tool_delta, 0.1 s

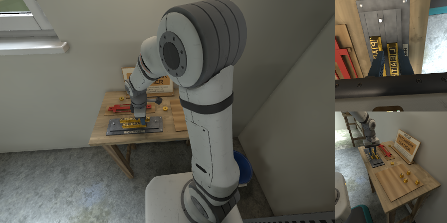R -125 556 418, 0 100 1, 8 1 -100, 26. Camera 1419, 0 76 65, 100 0 0

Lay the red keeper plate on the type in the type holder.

R481470501500500501540
